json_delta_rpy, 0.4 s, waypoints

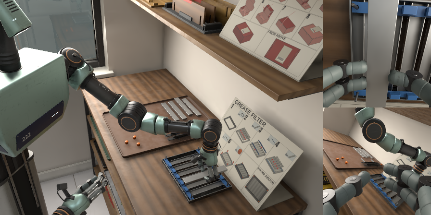R 357 -47 253, 6 100 -1, 85 -5 53, 18, tips 0 -18 146, 12 17 147, -12 17 147. L 647 288 73, 0 1 -100, -72 69 1, 23, tips 0 21 129, 12 -19 130, -12 -19 130. Base. Camera 787 -627 974, -30 79 -53, 93 37 2

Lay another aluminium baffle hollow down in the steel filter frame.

{"right": {"position": {"x": -0.8, "y": 4.0, "z": 0.7}, "rotation": {"roll": -0.2, "pitch": -0.1, "yaw": 0.0}, "thumb": {"thumb_x": 0.0, "thumb_y": 0.7, "thumb_z": 0.0}, "index": {"index_x": 0.0, "index_y": -0.1, "index_z": -0.1}, "middle": {"middle_x": 0.0, "middle_y": -0.2, "middle_z": -0.1}}, "left": {"position": {"x": -1.1, "y": 3.2, "z": -0.5}, "rotation": {"roll": -0.3, "pitch": -0.2, "yaw": 0.0}, "grip": 0.07, "thumb": {"thumb_x": 0.0, "thumb_y": -5.6, "thumb_z": -2.3}, "index": {"index_x": 0.0, "index_y": 5.3, "index_z": -2.1}, "middle": {"middle_x": 0.0, "middle_y": 5.3, "middle_z": -2.1}}, "base": {"forward": -1.3, "left": 1.1, "turn_left": 0.1}}
